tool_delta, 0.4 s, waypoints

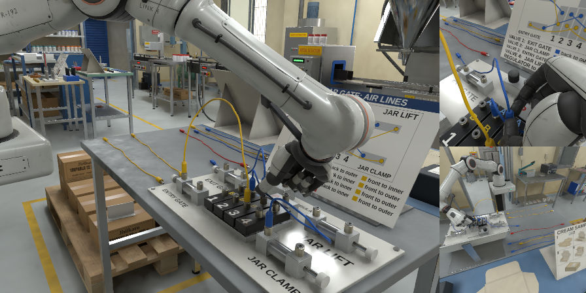R 105 311 704, -51 81 31, 54 2 84, 0, tips 25 52 155, 26 79 157, 9 64 89, -14 61 79, -31 59 72. Base. Camera 390, 1 29 96, 100 -2 0

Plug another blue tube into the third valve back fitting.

R497500503500500500500t500511495i502489494m500500500r500500500l501500500 B500500500
